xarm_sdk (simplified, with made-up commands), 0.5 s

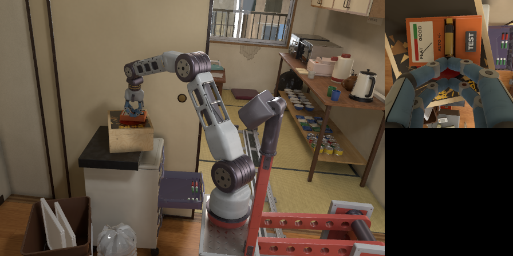R 812 -458 864, 9 -27 -96, -99 -11 -7, 0, tips 18 -7 146, 18 5 144, -18 5 146, -18 -7 146. Base. Camera 428 1014 1469, 5 -91 -41, -99 -8 7
arm.set_servo_cartesian([812.3, -458.0, 864.3, -176.0, -15.9, -84.9])
arm.set_gripper_position(0)
arm.move_thumb(18.4, -7.2, 145.7)
arm.move_index(18.4, 5.1, 144.4)
arm.move_middle(-18.4, 5.4, 146.3)
arm.move_ring(-18.4, -7.3, 146.1)
base.move(0.0, 0.0, 0.0)

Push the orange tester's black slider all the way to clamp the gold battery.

arm.set_servo_cartesian([812.8, -462.9, 859.3, -176.1, -15.5, -84.7])
arm.move_thumb(18.4, 14.2, 133.7)
arm.move_index(18.4, -21.0, 128.7)
arm.move_middle(-18.4, -23.8, 126.8)
arm.move_ring(-18.4, 21.6, 127.6)
base.move(0.0, -0.1, 0.0)
